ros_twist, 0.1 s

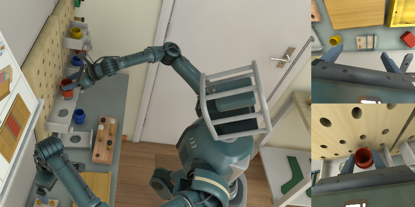R 679 -67 290, 77 21 -60, 26 -96 0, 47. L 511 328 243, 0 0 -100, 0 100 0, 110. Base. Camera 228 693 1133, 6 -69 -72, -94 -28 18

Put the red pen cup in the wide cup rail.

right_twist: {linear: {x: 0.001, y: 0.001, z: -0.044}, angular: {x: 0.00, y: 0.00, z: 0.00}}
right_gripper: {position: 0.038}
left_twist: {linear: {x: 0.000, y: 0.000, z: 0.000}, angular: {x: 0.00, y: 0.00, z: 0.00}}
left_gripper: {position: 0.110}
cmd_vel: {linear: {x: 0.000, y: 0.000}, angular: {z: 0.00}}
